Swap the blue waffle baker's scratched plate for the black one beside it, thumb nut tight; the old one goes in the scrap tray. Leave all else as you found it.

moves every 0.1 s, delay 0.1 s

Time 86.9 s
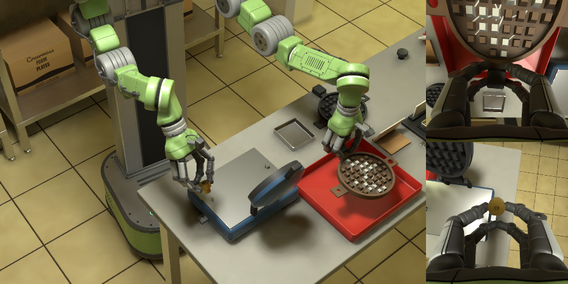C547 R496802497537585462431497427022t519481646i518519646m482506642r482495642e438781582 L595820540503600496421500439017t518517645i518484645m482478645r482519645e547771604

L499522499498496495500
L498529500498496496500
L498530501499497497500
L499527501499498498500
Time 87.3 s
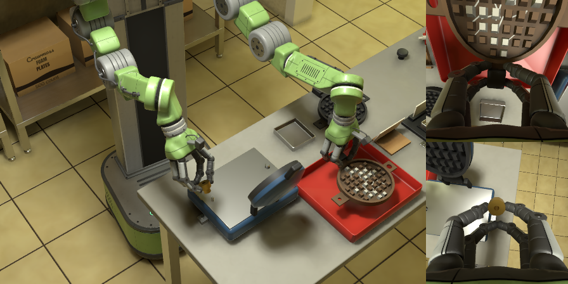C547 R496802497537585462431497427022t519481646i518519646m482506642r482495642e438780582 L595831540508600496424503435017t518517645i518484645m482478645r482519645e545776605

L499521500
L499515500
L499510501
L499505502
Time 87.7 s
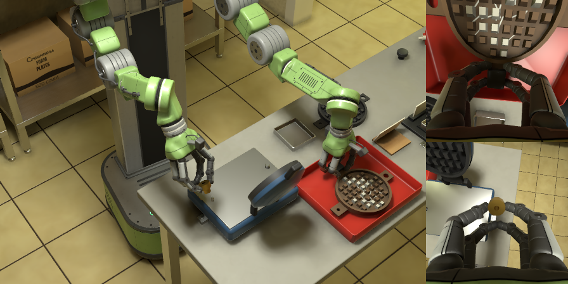C547 R496802497537585462431497427022t519481646i518519646m482506642r482495642e438780582 L595840539508600496425504434017t518517645i518484645m482478645r482519645e545778605

L499501501
Li500541472m500549468
Ri501475489
hold
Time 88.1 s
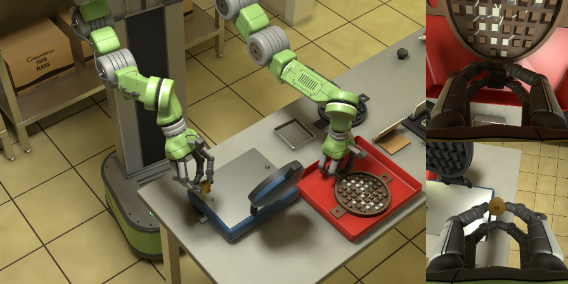C547 R496802497537585462431497427022t519481646i518519646m482506642r482495642e438780582 L595842540509600496425504434017t518517645i518484645m482478645r482519645e545778605

L500499501500500500500t500484493i500523489m500529488r500475490
Lt500499500i500501500m500501500r500499500
Ri501474489 L499498501t500501500i500499500m500499500r500501500
Ri501475489 Lt500501500i500499500m500499500
Ri501475489 Lt500502500i500499500m500499500r500501500
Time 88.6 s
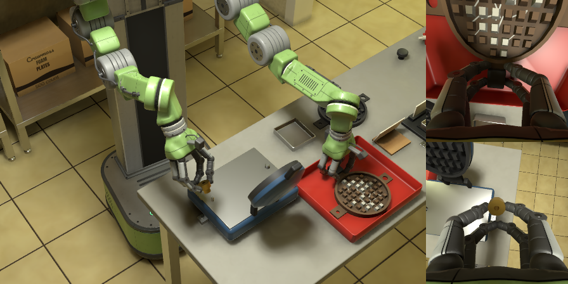C547 R496802497537585462431497427022t519481646i518519646m482506642r482495642e438780582 L595842540508600497425504434021t518519645i518482646m482476646r482521646e545778605

Ri501475489 Lt500502500i500498500m500499500r500501500
Ri501475489 Lt501510500i500488500m500492500r500508500
Ri501475489 Lt501512501i500486500r500510501
Ri501475489 Lt501512501i500489500m500495500r500508501
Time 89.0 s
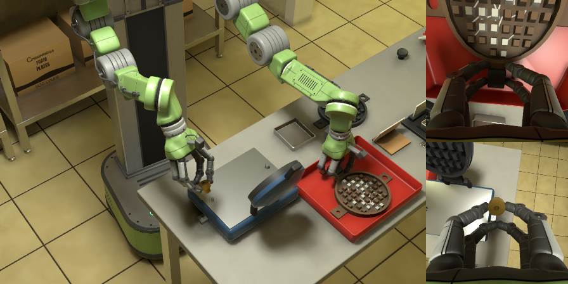C547 R496802497537585462431497427022t519481646i518519646m482506642r482495642e438780582 L595841540509600496425504434033t518525645i518475646m482472646r482525646e545778605

Ri501475489 Lt500504501i500496500m500499500r500504501
Ri501475489
Ri501475489 Lt500498500
Ri501475489 L499498501
Ri501475489 L499495501r500502500
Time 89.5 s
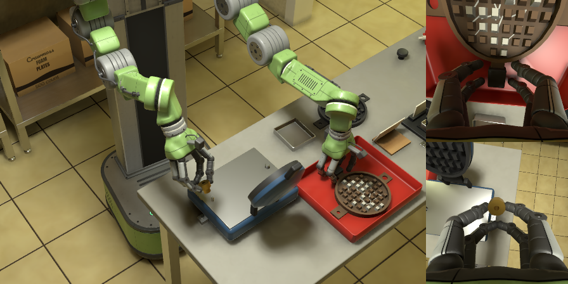C547 R496802497537585462431497427022t519481646i518519646m482506642r482495642e438780582 L595841540508600496425504434047t518531647i518468646m482469646r482530646e545778605

Ri501475489 L500490501
R499499501i502475489 L500484501
Ri502475489 L499479501r500499500
Ri502475489 L499474501r500499500
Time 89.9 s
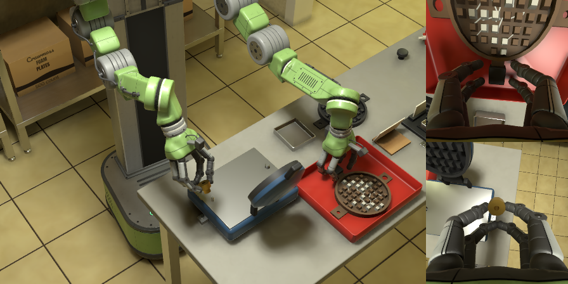C547 R496802497537585462431497427022t519481646i518519646m482506642r482495642e438780582 L595837540509600496425504434046t518531646i518468646m482469646r482532646e545777605

Ri502475489 L498469501498501499500
Ri502475489 L496466502496502498500
Ri502475489 L490468505489504494500
Ri502475489 L482470507480508488500
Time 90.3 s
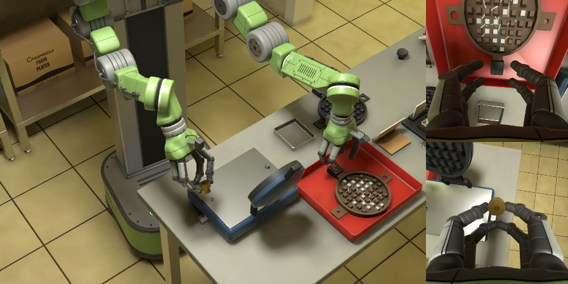C547 R496802497537585462431497427022t519481646i518519646m482506642r482495642e438780582 L594824540511599491424503435046t518531646i518468646m482469646r482531646e542777609

Ri502475489 L476473510475511485500
Ri502475489 L476476510475510484500
Ri502475489 L481482508479508486500
Ri502475489 L487488505485506490500
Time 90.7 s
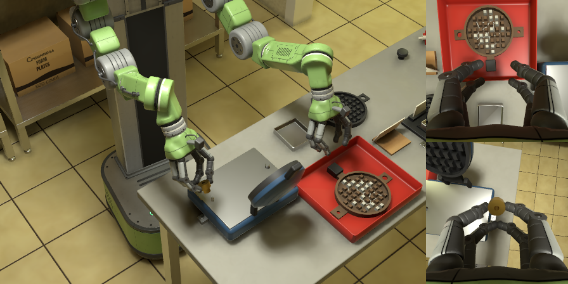C547 R496802497537585462431497427022t519481646i518519646m482506642r482495642e438780582 L586814542527586458416499445046t518531646i518468646m482469646r482531646e528791629

Ri502475489 L492493502491504494500
Ri502475489 L496497501
Ri502475489
Ri502475489 L499499501499500500500
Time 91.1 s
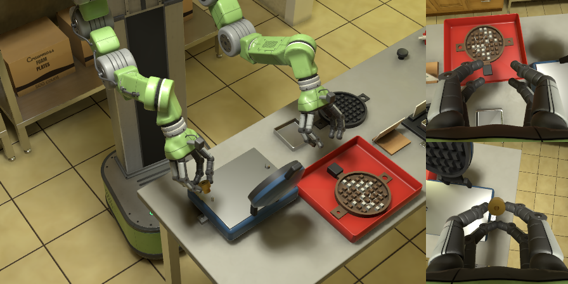C547 R496802497537585462431497427022t519481646i518519646m482506642r482495642e438780582 L583811543531579447414500449046t518531646i518468646m482469646r482531646e524794634

Ri502475489
Ri502475489
Ri502475489 B497500503
Ri502475489 B489502515
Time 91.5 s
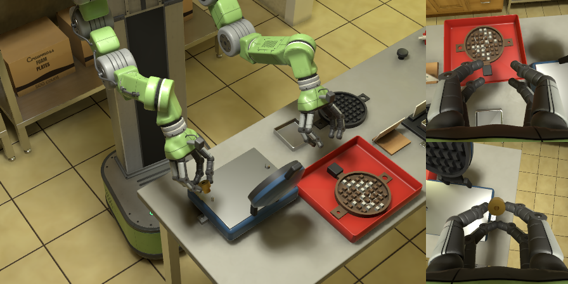C547 R496802497537585462431497427022t519481646i518519646m482506642r482495642e438780582 L583811543531579447414500449046t518531646i518468646m482469646r482531646e524794635

Ri502475489 B476506532
Ri502475489 B463509550
Ri502475489 B454510561
Ri502475489 B449510568
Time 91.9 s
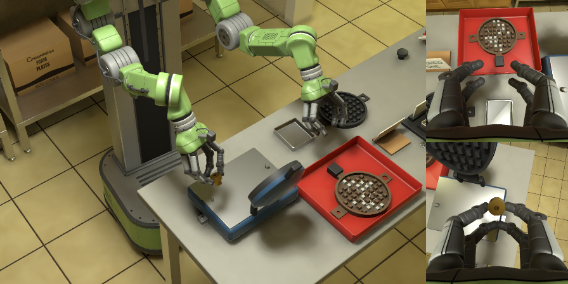C547 R508803511540585466439497421022t519481646i518519646m482506642r482495642e442780593 L590811566536579451419500441046t518531646i518468646m482469646r482531646e521794656

Ri502475489 B449511569
Ri502475489 B453510564
Ri502475489 B461508553
Ri502475489 B472506537
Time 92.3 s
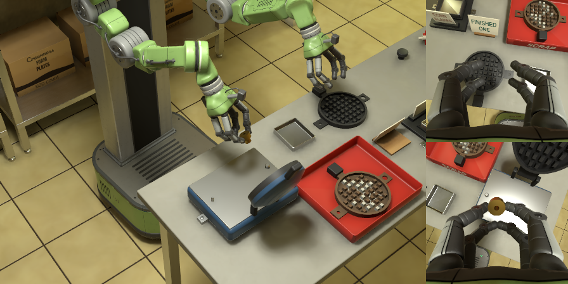C547 R526802544546585473455496411022t519481646i518519646m482506642r482495642e446780610 L596810614545579457432499427046t518531646i518468646m482469646r482531646e513794686

Ri502475489 B486503519
Ri502475489
Ri502475489
Ri502475489
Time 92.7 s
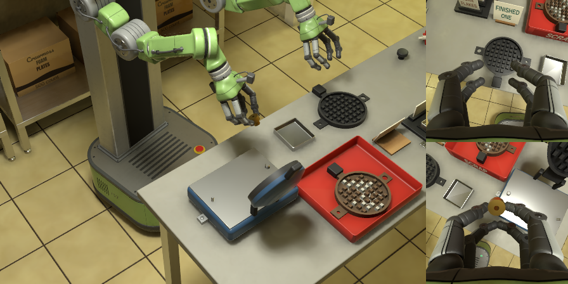C547 R529802553547585476460496409022t519481646i518519646m482506642r482495642e447780613 L596810625547579460436500423046t518531646i518468646m482469646r482531646e510794691

Ri502475489
Ri502475489
Ri502475489
Ri502475489
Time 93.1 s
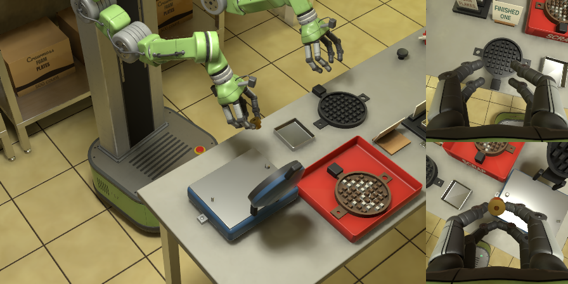C547 R530802552547585476460497409022t519481646i518519646m482506642r482495642e446780613 L596811625547579460436500423046t518531646i518468646m482469646r482531646e510794691

Ri502475489
Ri502475489
Ri502475489
Ri502475489 L499501501501500501500
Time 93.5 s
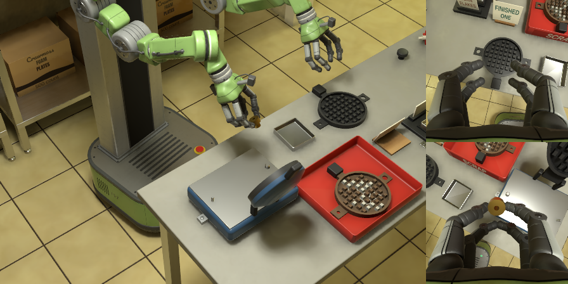C547 R530802552547585476460497409022t519481646i518519646m482506642r482495642e447780613 L597811625547579460436500423046t518531646i518468646m482469646r482531646e510794691

Ri502475489 L498505502503502503500
Ri502475489 L498512501507503507500
Ri502475489 L499521501512505511500
Ri502475489 L500528501517507516500
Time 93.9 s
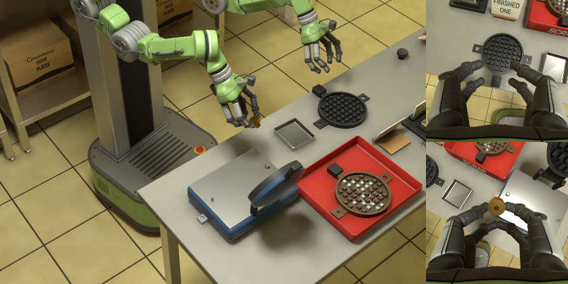C547 R530802552547585476460497409022t519481646i518519646m482506642r482495642e447780613 L596815625540584465434501425046t518531646i518468646m482469646r482531646e514792688

Ri502475489 L499536502521509520500
Ri502475489 L498539501522510521500
Ri502475489 L497537501520509519500
Ri502475489 L498532501516507515500
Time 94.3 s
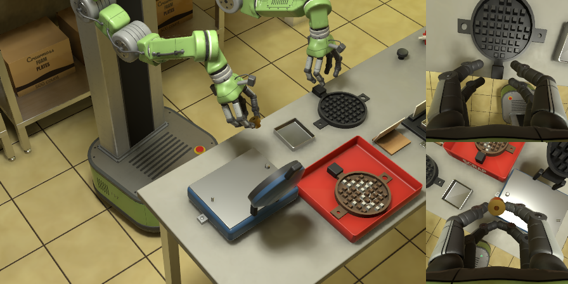C547 R530802552547585476460497409022t519481646i518519646m482506642r482495642e447780613 L595830626512599488424501435046t518531646i518468646m482469646r482531646e528783677

Ri503475489 L498525501510504509500
Ri503475489 L498519501504501504500
Ri503475489 L499514501501500501500
Ri503475489 L500510501
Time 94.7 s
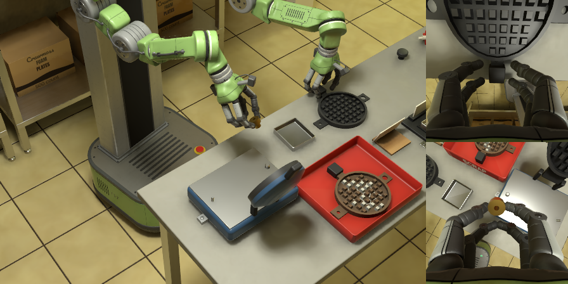C547 R530802552547585476460497409022t519481646i518519646m482506642r482495642e446780613 L594841626500600500421500439046t518531646i518468646m482469646r482531646e533781673

Ri503475489 L500505501
Ri503475489
Ri503475489
Ri503475489
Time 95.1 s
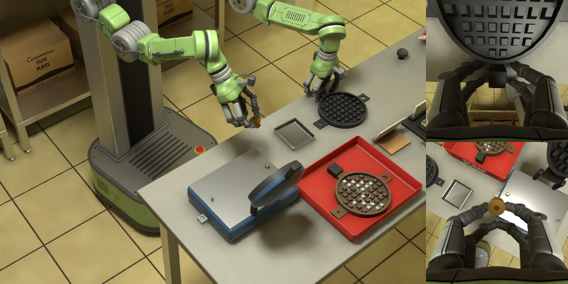C547 R530802552547585476460497409022t519481646i518519646m482506642r482495642e446780613 L594843626500600500421500439046t518531646i518468646m482469646r482531646e533781673

Ri503475489 Lt500496500i500503500m500503500r500497500
Ri503475489 L498499501t500491500i500509500m500509500r500491500
Ri503475489 Lt500488500i500512500m500512500r500488500
Ri503475489 Lt500488500i500512500m500511500r500488500
Ri503475489 Lt500489500i500512500m500512500r500488500
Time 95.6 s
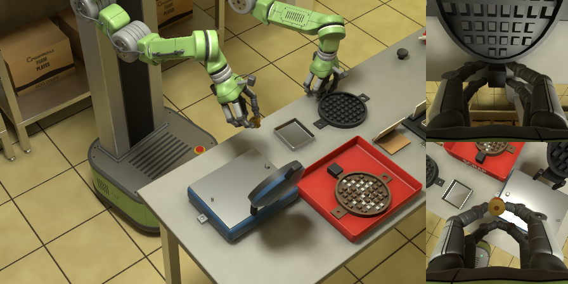C547 R530802552547585476460497409022t519481646i518519646m482506642r482495642e446780613 L594843627500600500421500439028t518521647i518477646m482477647r482523647e532781673

Ri503475489 Lt500493497i500511496m500513495r500487495
Ri503475489 Lt500482490i500527486m500530485r500470485
Ri503475489 Lt500473483i500539475m500543474r500458474
Ri503475489 Lt500474486i500536479m500540477r500460476
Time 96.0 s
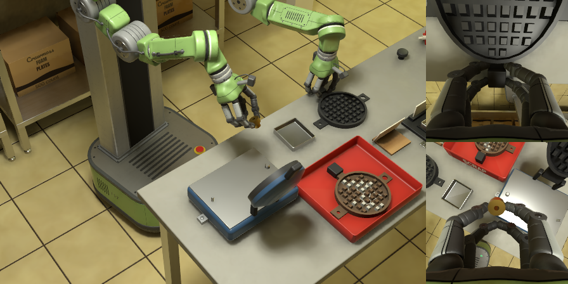C547 R530802552547585476460497409022t519481646i518519646m482506642r482495642e446780613 L594843626500600500421500439018t519517646i518483646m482479646r482521646e533781673

Ri503475489 Lm500540477r500459476
Ri503475489 Lt500473485i500538477m500543474r500457474
Ri503475489 L499497501i500539476r500457473
Ri503475489 Lt500472484i500539475m500544472r500456472
Ri503475489 Li500540474m500545471r500455471
Ri503475489 Lt499471483i500541473
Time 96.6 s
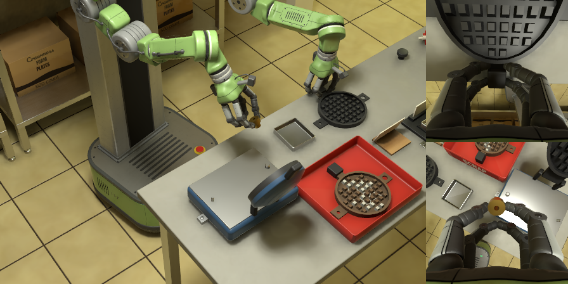C547 R530802552547585476460497409022t519481646i518519646m482506642r482495642e446780613 L594843627500600500421500439017t519516645i518483645m482479646r482520646e532781673

Ri503475489 L500498500499500499500
Ri503475489
Ri503475489 L499497501498500498500m500546470r500454470
Ri503475489 L498495501497500498500t500470482i500542472r500454469
Ri503475489 L498493501497500498500
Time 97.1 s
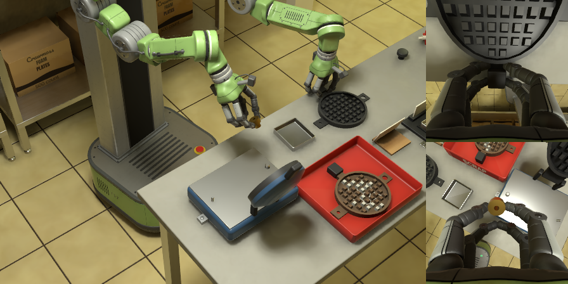C547 R530802552547585476460497409022t519481646i518519646m482506642r482495642e446780613 L594843627501600499421500439017t518516645i518483645m482479646r482520646e531782674

Ri503475489 L499491501
Ri503475489 L500488501
Ri503475489 L499485500498500499500
Ri503475489 L499482500
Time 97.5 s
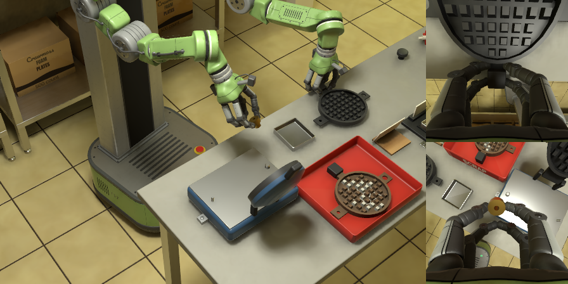C547 R530802552547585476460497409022t519481646i518519646m482506642r482495642e446780613 L594839627502600497421500439017t519516645i518483645m482479646r482520645e531782675

Ri503475489 L499482501
Ri503475489 L500479500
Ri503475489 L499475500
Ri503475489 L494468498
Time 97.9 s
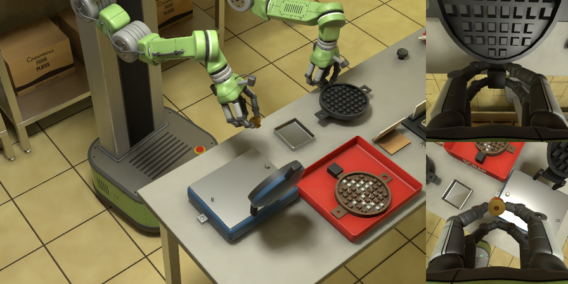C547 R530802552547585476460497409022t519481646i518519646m482506642r482495642e446780613 L594831627502600497421500439017t519516645i518483645m482479646r482520645e531779675

Ri503475489 L486462496499498499500
Ri503475489 L470465491499496499500
Ri503475489 L453475486499494499500
Ri503475489e501501499 L441487482499493499500e468501502
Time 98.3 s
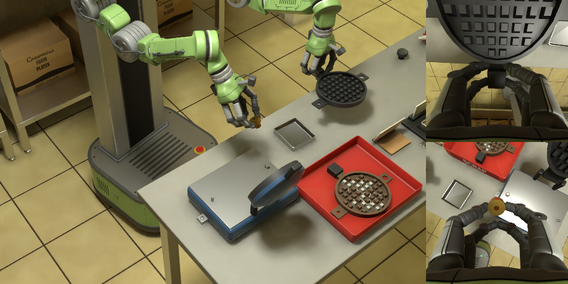C547 R530802552547585476460497409022t519481646i518519646m482506642r482495642e446780613 L583819623503600497424500435017t519516645i518483645m482479646r482520645e525777675

Ri503475489 L438492479500493500500
Ri503475489 L437495479500493500500
Ri503475489 L437497479499492500500
Ri503475489 L438496480499492500500
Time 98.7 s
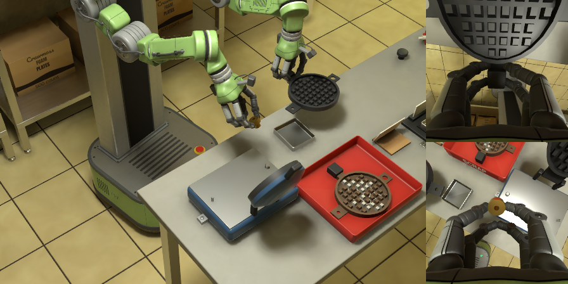C547 R530802552547585476460497409022t519481646i518519646m482506642r482495642e447781613 L559817615503600497431500427017t519516645i518483645m482479646r482520645e513778676

Ri503475489 L438496480499492500500
Ri503475489 L440496480499492500500
Ri503475489 L442496481499493500500
Ri504475489 L449496483499494500500
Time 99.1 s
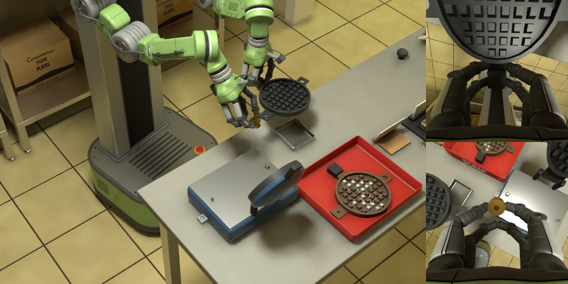C547 R530802552547585476460497409022t519481646i518519646m482506642r482495642e447781613 L537816607503600498439500421017t519516645i518483645m482479646r482520645e506779675

Ri504475489 L457496486499495500500
Ri504475489 L469496490499496499500
Ri504475489 L479496493499497499500
Ri504475489 L488497497t500471483m500547469r500455470
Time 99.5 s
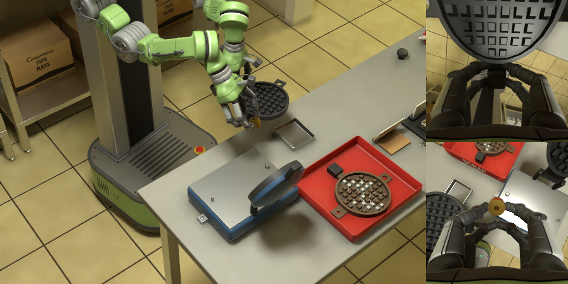C547 R530802552547585476460497409022t519481646i518519646m482506642r482495642e447781613 L521815601504600498445500417017t519516645i518483645m482479646r482520645e500779673

Ri504475489
Ri504475489
Ri504475489
Rt499519492i504475489
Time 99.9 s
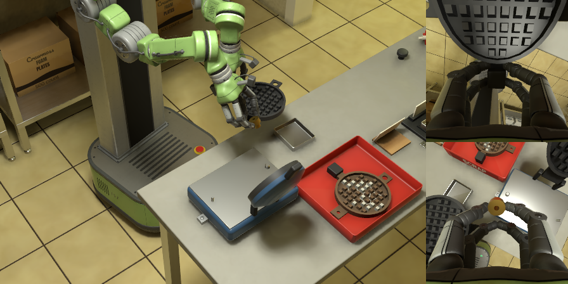C547 R530802552547585476460497409022t519481646i518519646m482506642r482495642e447781613 L519815601503600498445500417017t519516645i518483645m482479646r482520645e500779673

Ri504475489 L499498501
Ri504475489
Ri504475489 L499499501
Ri504475490
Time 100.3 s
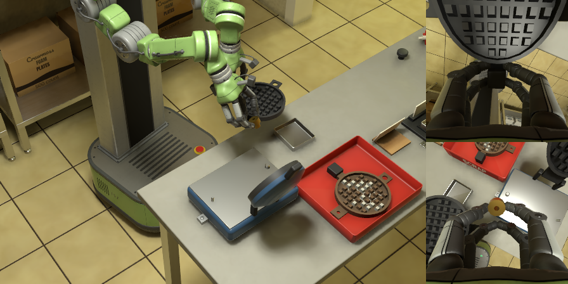C547 R530802552547585476460497409022t517481646i518519646m482506642r482495642e447781613 L519815601503600498445500417017t519516645i518483645m482479646r482520645e500779673

Ri503475490 L500499502499500498500
Ri503475489
Ri503474489 L499498501
Rt501518493i503474489 B501500498
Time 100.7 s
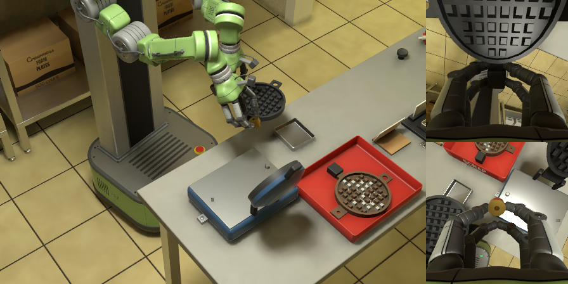C547 R530802552547585476460497409022t517481646i518519647m482506642r482495642e447781613 L519816601504600498445500417017t519516645i518483645m482479646r482520645e500780673

Ri503474489 B508498489
Ri503474489 L500498501 B520494474
Ri503474489 B533490458
Ri503474489 B542487446
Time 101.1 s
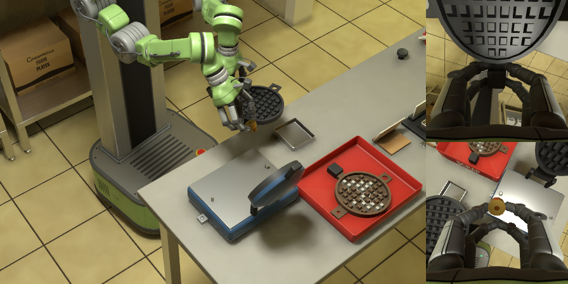C547 R524801542546585472454496411022t518481646i518519647m482506642r482495642e446780607 L517815592504600497440500420017t519516645i518483645m482479646r482520645e503780663

Ri503474489 B549485438
Ri503474489 B551484435
Ri503474489 B549484436
Ri503474489 B542486444
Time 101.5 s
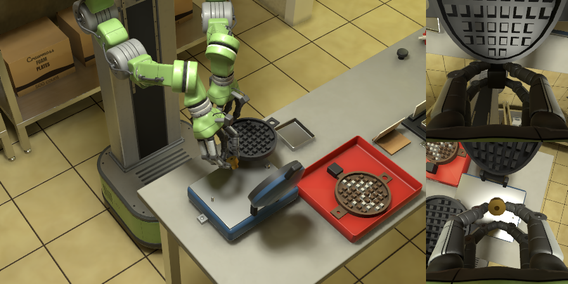C547 R509803509540585466439497421022t518481646i518519647m482506642r482495642e443781589 L511816559503600498426500432017t519516645i518483645m482479646r482520645e509780634

Ri503474489 B533489455
Ri503474489 B521494471
Ri503474489 B510497487
Ri503474489
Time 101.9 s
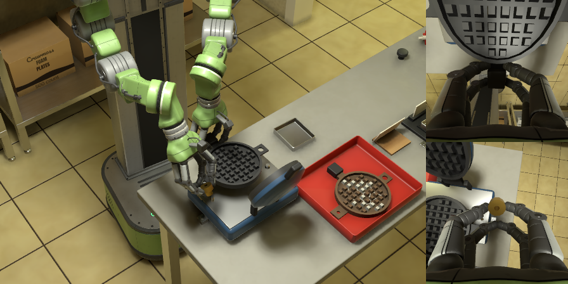C547 R497803494537585462432497427022t518481646i518519647m482506642r482495642e439781581 L504816544503600497420501440017t519516645i518483645m482479646r482520645e509780620

Ri502474489
Ri502474489
Ri502474489
Ri502474489
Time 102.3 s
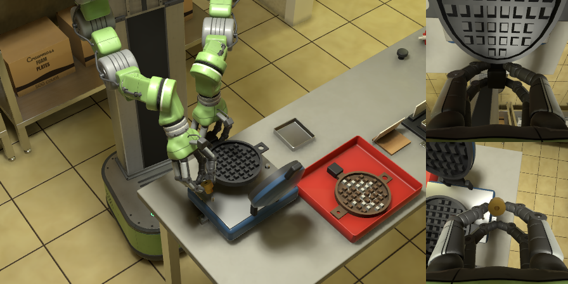C547 R498802496537585462432497427022t518481646i518519647m482506642r482495642e440781581 L504815546503600497420500439017t519516645i518483645m482479646r482520645e509780620

Ri502474489
Ri502474489
Ri502474489
Ri502474489
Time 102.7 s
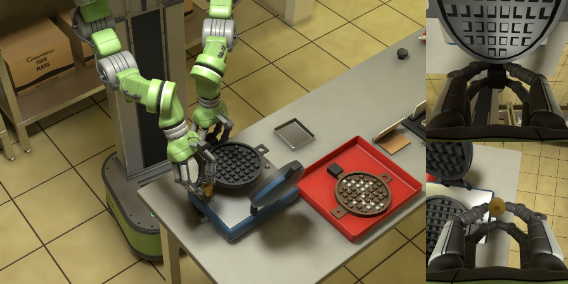C547 R498802495537585462432497427022t518481646i518519647m482506642r482495642e439781580 L504816545503600497420500439017t519516645i518483645m482479646r482520645e509780619

Ri502474489
Ri502474489 L502500499
Ri502474489 L504504496
Ri502474489 L507508494
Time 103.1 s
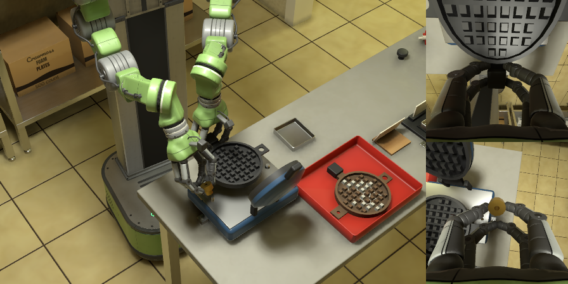C547 R498802495537585462432497427022t518481646i518519647m482506642r482495642e440781580 L505817544503600497420500439017t519516645i518483645m482479646r482520645e510780619

Ri502474489 L509511491499499499500e503502491
Ri502474489 L509512491e503501492
Ri502474489 L508509493499500499500
Ri502474489 L505505497
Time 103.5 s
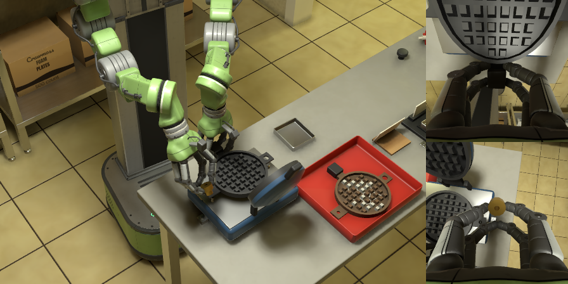C547 R498802495537585462432497427022t518481646i518519647m482506642r482495642e439781580 L509822541503600498421501439017t519516645i518483645m482479646r482520645e511781616

Ri502474489 L502500499t499471484i500542471r500455471
Ri502474489
Ri502474489
Ri502474489
Ri502474489 L500499501
Ri502474489 L500500500499499499500
